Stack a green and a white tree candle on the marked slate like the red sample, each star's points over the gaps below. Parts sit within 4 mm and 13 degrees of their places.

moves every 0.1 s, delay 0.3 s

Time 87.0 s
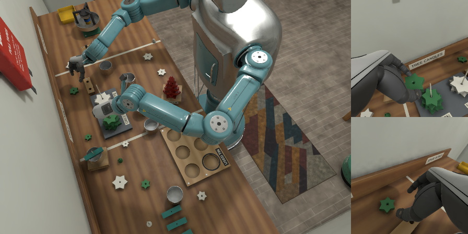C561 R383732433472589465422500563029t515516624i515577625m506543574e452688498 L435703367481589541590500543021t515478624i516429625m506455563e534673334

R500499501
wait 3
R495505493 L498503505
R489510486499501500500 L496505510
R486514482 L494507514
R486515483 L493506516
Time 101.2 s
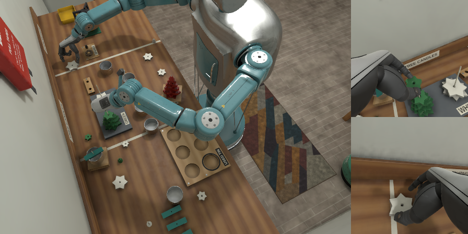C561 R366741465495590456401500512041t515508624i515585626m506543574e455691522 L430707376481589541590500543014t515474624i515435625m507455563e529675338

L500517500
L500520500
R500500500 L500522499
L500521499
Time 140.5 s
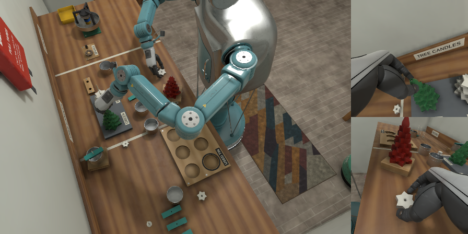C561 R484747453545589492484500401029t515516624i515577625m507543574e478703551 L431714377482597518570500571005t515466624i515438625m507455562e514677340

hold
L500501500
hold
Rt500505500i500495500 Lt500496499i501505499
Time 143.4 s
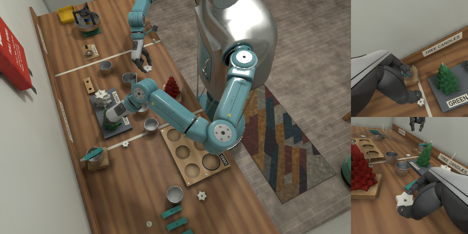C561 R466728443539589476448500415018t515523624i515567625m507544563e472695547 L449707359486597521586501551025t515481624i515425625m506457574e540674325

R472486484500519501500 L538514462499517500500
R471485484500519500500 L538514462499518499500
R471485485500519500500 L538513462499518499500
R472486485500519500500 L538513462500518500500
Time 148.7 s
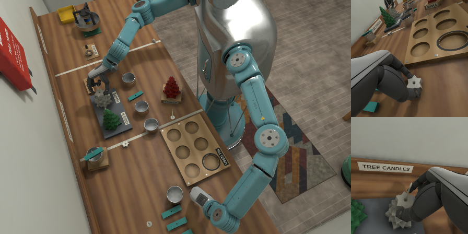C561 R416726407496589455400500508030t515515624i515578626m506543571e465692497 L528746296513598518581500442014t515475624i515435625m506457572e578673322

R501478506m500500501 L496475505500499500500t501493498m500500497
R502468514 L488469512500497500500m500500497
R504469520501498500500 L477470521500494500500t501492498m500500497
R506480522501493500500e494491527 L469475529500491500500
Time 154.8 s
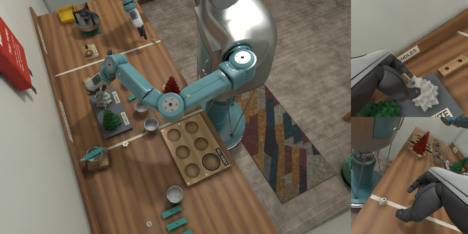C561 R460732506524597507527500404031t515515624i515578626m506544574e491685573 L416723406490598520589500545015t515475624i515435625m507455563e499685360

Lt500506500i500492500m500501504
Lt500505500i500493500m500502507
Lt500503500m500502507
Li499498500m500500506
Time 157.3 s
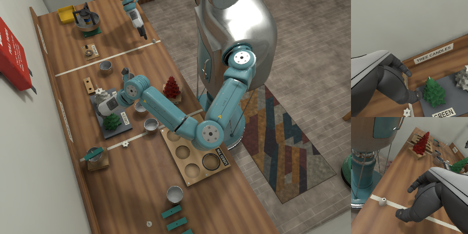C561 R461732506524597507527500404031t515515624i515578626m506544574e491685573 L439707367480593530584500554026t515482624i515425625m507457574e531682329

L521536465503497502500
L519531470503497502500
L514523477502498501500
L508514487
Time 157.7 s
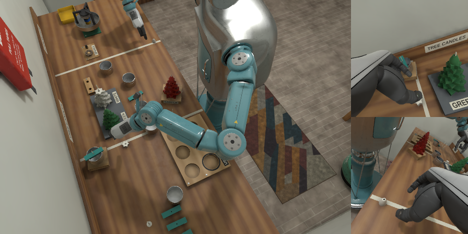C561 R461732506524597507527500404031t515515624i515578626m506544574e491685573 L448721352476591534582500558026t515482624i515425625m507457574e549684323

L503506494
hold
L500500500
hold
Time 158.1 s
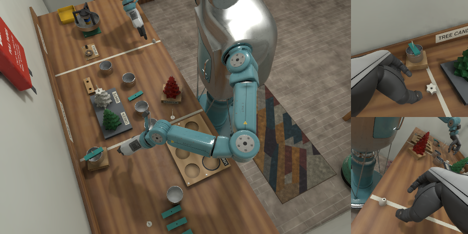C561 R461732506524597507527500404031t515515624i515578626m506544574e491685573 L454731342473589536580500560026t515482624i515425625m507457574e558683322

L499501502t500497500i500503500
L495505508i501504500
L490510514501499501500t501492499i501508499m500500498
L486514518t500499500i500502500m499500500
L486515519t500499500i500499500
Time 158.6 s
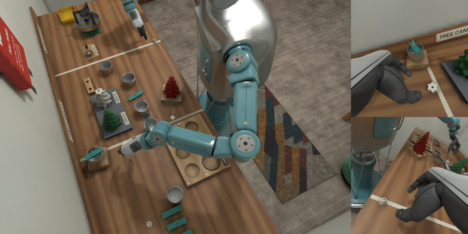C561 R460732506524597507527500404031t515515624i515578626m506544574e491685573 L454732342473589536580500560025t515481624i515425625m507457574e558683322

L489516515t500502500
L494518509
L497519504
L499517501
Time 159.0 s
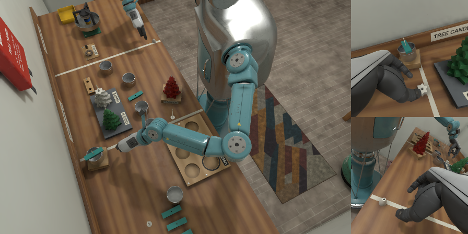C561 R460732506524597507527500404031t515515624i515578626m506544574e491685573 L449737349472589537580500561019t515477624i516430625m506457573e552688324

L500514499e499502501
L500509500
hold
hold
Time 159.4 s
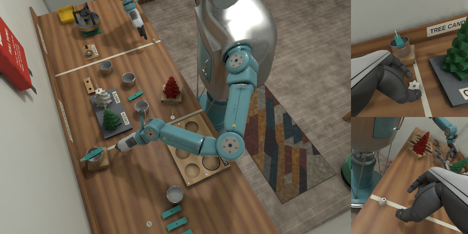C561 R460732506524597507527500404031t515515624i515578626m506544574e491685573 L448744351472589536579500561021t515478624i516428625m506457574e550692325

L500500500
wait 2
Rt500505500i500495500 Lt500496500i499504500
hold
Rt500505500i500494500 Lt500496500i500505500
Rt500501500i500498500 Lt500497500i500505500
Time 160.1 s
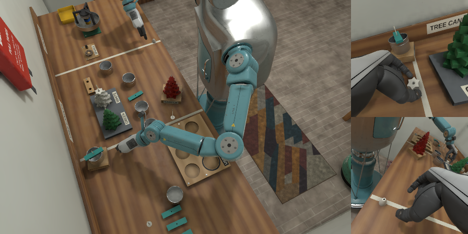C561 R460732506524597507527500404031t515515624i515578626m506544574e491685573 L448747351472589536579500561021t515478624i516428625m506457574e549692325

Rt500504499i501494499m500500499 Lt500497500i500505500
Rt500501500i500499500m499500500 Li500505500
Rt500501500i500497500m499500500 Lt499497500i500505500
Ri499502500m500500501 Lt499500501
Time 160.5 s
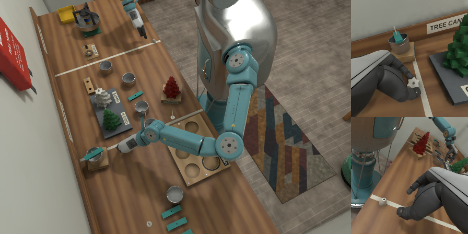C561 R460732506524597507527500404023t516520624i515573626m506544574e491685573 L448747351472589536580500561014t515474624i515433625m506457574e549692325

Lt500497500i500504499
Lt501493498i501507497m500500498
Lt501489497i501509497m501500497
hold
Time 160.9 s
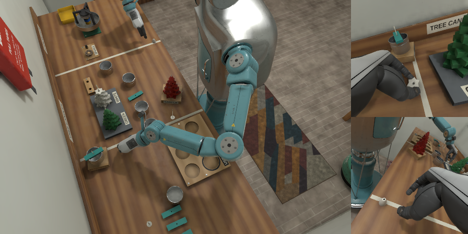C561 R460732506524597507527500404021t516521624i515570625m506543574e491685573 L448747351472589536580500561011t515473624i515437626m506457574e549692325

L500495500t501489497i501510497m500500497
L500485500m500500497
R499500501500499499500 L500474505500498500500m500500497
L500467514500496500500
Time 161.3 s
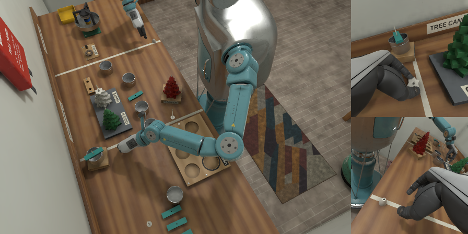C561 R460732506524597507527500404021t516521624i515572625m506543575e491685573 L448747351472589536579500561009t515472624i515438625m507457571e549692326

L499464525500493500500i502510497m500500497
L499466537500489500500
L498467544500487500500e466503511
L497468545499487500500m500500497e458503516
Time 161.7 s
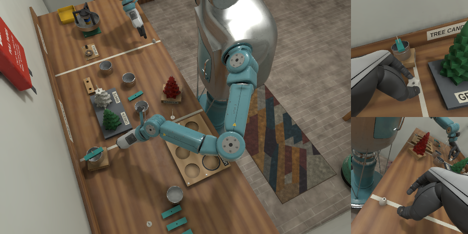C561 R460732507525597507527500404021t516521624i515572625m506543575e491685573 L448737354471589536578500563009t515471624i515438625m507457568e549690325

L493469545499487500500e451502522
L487471544500488500500e446500529
L479474542500492499500m500499499
L471476538
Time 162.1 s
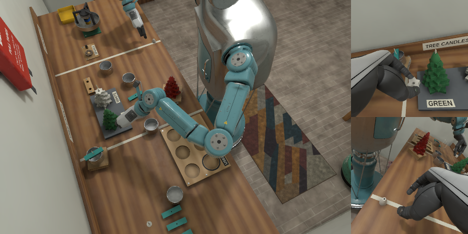C561 R460732507525597507527500404021t516521624i515572625m506543575e491685573 L447723371465589530566500575009t515471624i516438625m507457565e536691329

L466478536
L463480534
L466484529
L474488521e480488524
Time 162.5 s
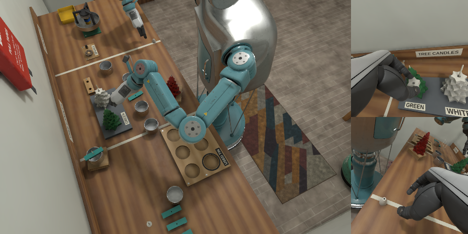C561 R460732507525597507527500404021t516521624i515572625m506543575e491685573 L438711388463589526556500583009t515471624i516438625m507456563e515690342

L484493512
hold
L498500501
L500500499
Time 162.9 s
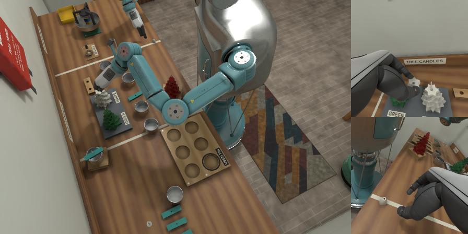C561 R460732507525597507527500404021t516521624i515572625m506543575e491685573 L425705400463589525556500583009t515471624i516438625m507456563e502685356

hold
hold
hold
R509504502 L495503504t502490498i501510497m500499500
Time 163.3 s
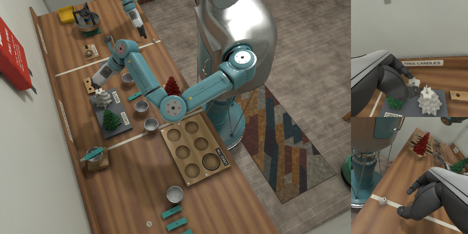C561 R460732507525597507527500404021t516521624i515572625m506543575e491685573 L423704402463589525557500582009t515471624i516438625m507456563e501684358

R518508504 L491506507500499500500
R523511506499501501500 L488507510
R522512506 L488506510
R517513505 L491505507
R511514503 L495505504
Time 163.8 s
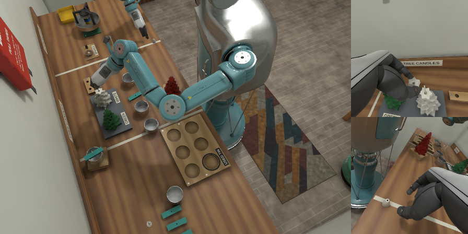C561 R464733507525597507527500404021t516521624i515572625m506543575e493685575 L421705403463589525556500583010t516471624i516438625m507455563e500685359

R505515501 L498507502
R501516500 L499509501
R500516500 L500511499
R500514500 L500513499
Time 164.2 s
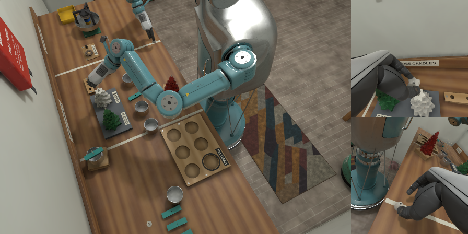C561 R471739509524597506527500404021t516521624i515572625m506543575e499683579 L417707406463589525556500583010t516471624i515438625m507455563e497685364

R500510500 L500519499
R500506500 L500524499e503509499
L499520499
L499511500
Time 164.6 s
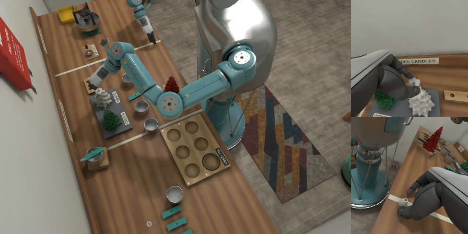C561 R472745509524597506527500404021t516521624i515572625m506543575e499685578 L417712406462589525556500583010t516471624i515438625m507455563e498688364

R500500500 L500505500
hold
hold
hold
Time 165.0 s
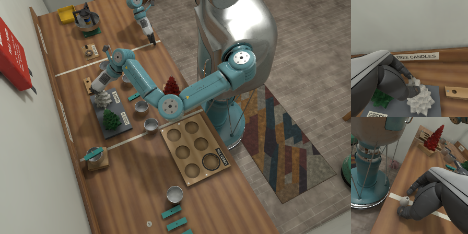C561 R472747509524597506527500404021t516521624i515572625m506543575e499686578 L417719406462589525556500583010t516471624i515438625m507455563e499691363

Rt499505500i500495500 Lt500495499i500505499
Lt500501500i500501500
Li500499500
Rt500504500i500495500 Lt500502500i500499500
Lt500502500i500498500
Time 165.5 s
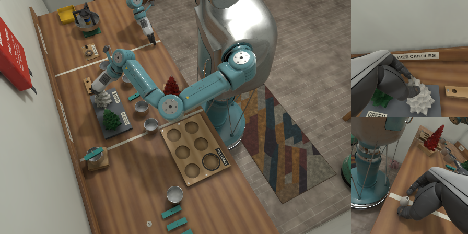C561 R472747509524597506527500404020t515522624i515571625m506543575e499686578 L417720406462589525556500583010t516471624i515438625m507455563e499691363

Rt500504500i500495500 Lt500503500i500497500
Rt500504500i500495500 Lt500507500i500492500m500502503
Rt500504500i500495500 Lt500505500m500501504
Rt500501500i500498500 Lm500502507
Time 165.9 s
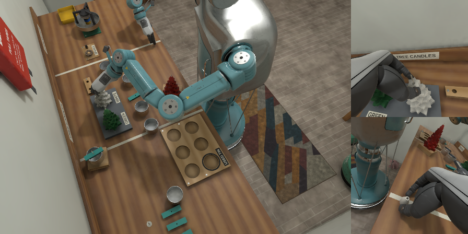C561 R472747509524597506527499404012t515528624i515565625m506543575e499686578 L417720406462589525556500583013t516474624i515436626m507455563e499691363

Rt500504499i501495498m500500498 Li500498500m500501507
Rt501508498i502491497m500500497 Lm499500506
Rt501510497i502490497m500500497 Lm499499504
R500495500t501511497i501490497m500500497 L500495500
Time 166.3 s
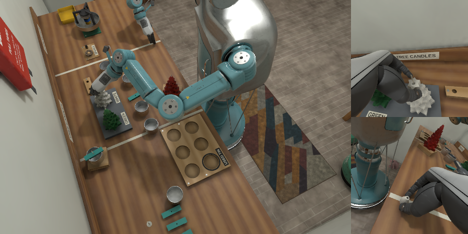C561 R472747509524597506527499404008t515530625i515562626m506543575e499686578 L417720406462589525556500583022t516479624i515429626m507456567e499691363

R500485500m500500497 L501487500
R497476495500502500500m500500497 L505476496
R493473487500505500500m500500497 L512466490
R486475476500509500500e486498492 L520467479500499500500
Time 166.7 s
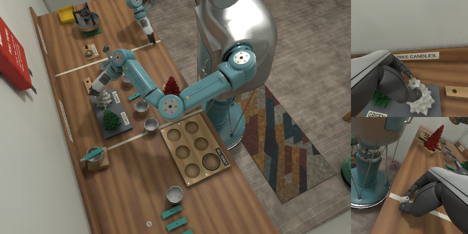C561 R472746509524597506527500404004t516532624i516559625m506544571e499685578 L417719406462589525556500583022t516479624i515427626m506456573e499691363

R479480465500514499500t500509498m500500497 L527479465e520491465
R474483458500518499500 L530492456
R472484455500520500500m500500497 L531497452
R472484454500520501500 L532500452
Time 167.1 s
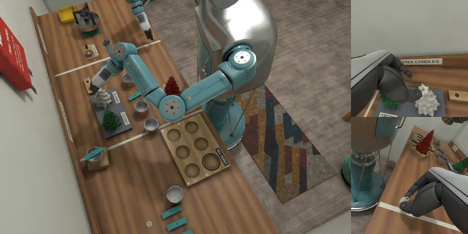C561 R469736504525597505520500402004t516532624i516559625m506544568e496684577 L422707401462589525555500583023t516479624i515427626m506456574e501687358

R472484454500519500500t501510497m500501497 L531500452
R472484454500519500500 L527500458e540496469
R472484454500520500500 L521500467e533494477
R472485454499520501500 L513500480
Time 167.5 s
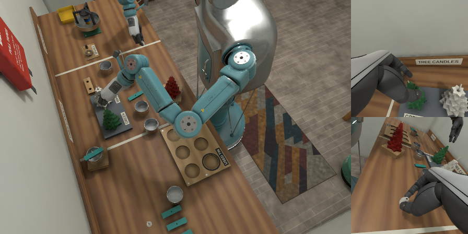C561 R457729485526597498493500400004t515532624i516559625m507544565e486687568 L435705382462589525555500583023t516479624i515427626m506456574e515687341

R472485454499520501500 L505501492
R472485454500520500500 L501501498
R472484454500519500500 L500500500
R473485454500519501500
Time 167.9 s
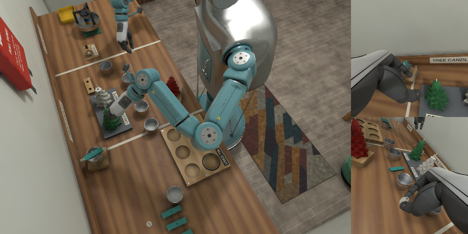C561 R445722466525597491465500406004t515533624i516559625m507545563e474687555 L444705368462589525555500583023t516479624i515427626m506456574e529685331

R473485454500520501500e483486457
R472485454500520500500
R472484454500520500500
R472485454500520501500
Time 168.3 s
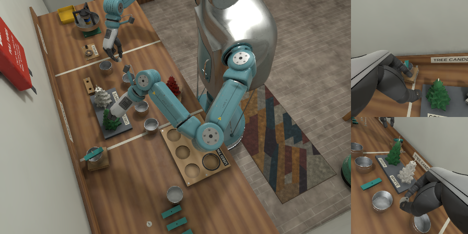C561 R433715446521597485441500419004t515533624i516559625m507545563e465684538 L444705367462589525555500583023t516479624i515427626m506456574e529685331

R472485454500520501500
R476487460500517501500
R482491470500513501500
R488495482500508501500
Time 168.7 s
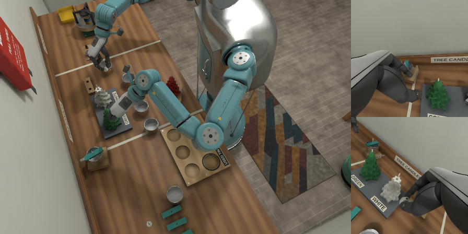C561 R422708426517596479420501439004t515533624i516559625m507545563e460678517 L444705367462589525555500583023t516479624i515427626m506456574e529685331

R494498493500504500500
hold
hold
R500501500500500501500
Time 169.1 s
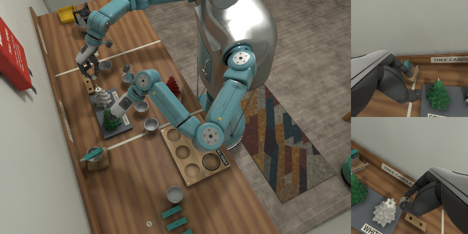C561 R414704412512597477410501456004t515533624i516559625m507545563e461673499 L444705367462589525555500583023t516479624i515427626m506456574e529685331

R500501500
hold
R500500500
R502503496
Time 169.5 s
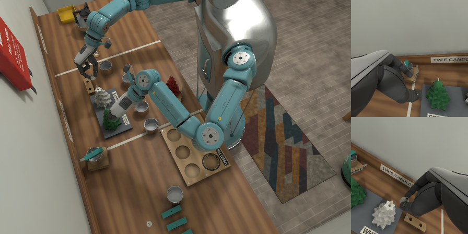C561 R413704412511597477410500457004t515533624i516559625m507545563e461673498 L444705367462589525555500583023t516479624i515427626m506456574e529685331

R504506491
R505507488
R505506488
R503506492
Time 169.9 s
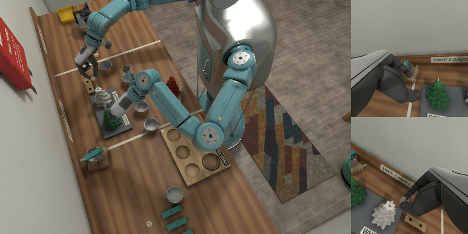C561 R413704411511597477410500457004t515533624i516559625m507545563e461673498 L444705367462589525555500583023t516479624i515427626m506456574e529685331

R501506495
R500507498
R501509500
R501511501
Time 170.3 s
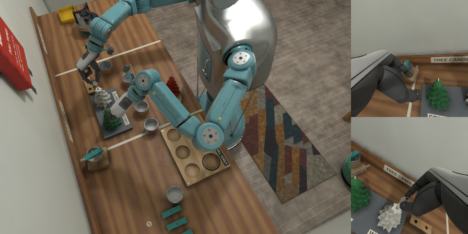C561 R415707407511597477410500457004t515533624i516559625m507545563e462674495 L444705367462589525555500583023t516479624i515427626m506456574e529685331

R500512500t502509497e500503502
R499513500
R499512501
R500511501
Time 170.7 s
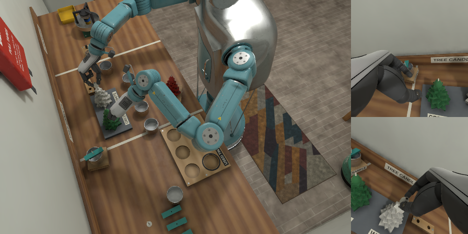C561 R416710406511597477410500457004t515533624i516559625m507545563e462676495 L444705367462589525555500583023t516479624i515427626m506456574e529685331

R500509500
hold
R500503500
hold
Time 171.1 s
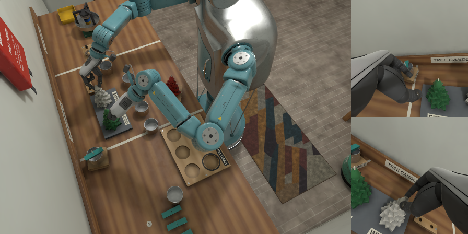C561 R415716407511597477410500457004t516533624i516559625m507545563e462678495 L444705367462589525555500583023t516479624i515427626m506456574e529685331

hold
R500500500
hold
hold
hold
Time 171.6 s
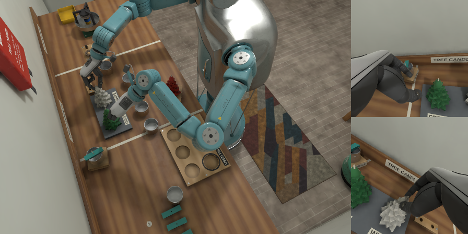C561 R415716406511597476410500457004t516533624i516559625m507545563e463678495 L444705367462589525555500583023t516479624i515427626m506456574e529685331

R500500500
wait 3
R500502500t500507498i501494498 L507495500
R500503500t500502500i500498500 L515489500
Rt500499500i500501500 L527481499
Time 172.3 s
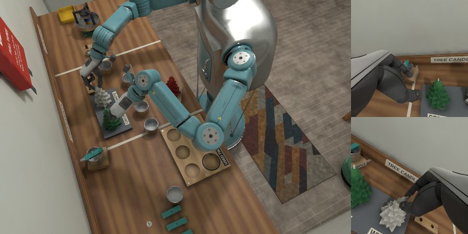C561 R415716406511597477410500457004t516533624i516559625m507545563e462678495 L444705367462589525555500583023t516479624i515427626m506456574e529685331

R500502500t500499500i500501500 L537476499
R500496500t500498500i500502500 L542473500
R500488500t500498500i500502500 L544472501
R499479501t500494500i500507500m500500502 L544472500
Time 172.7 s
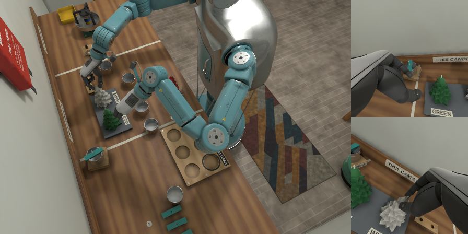C561 R415716406511597476410500457006t516531624i516560625m507545563e462678495 L452699367462589525555500583023t516479624i515427626m506456574e532683329

R499474504t499492500i499510500m500499505 L542473500e524481491
R501469512t499493500i499509500m500497506 L533479500
R504468520m500499508 L523486500
R512475529t500498500m500500506 L511493500
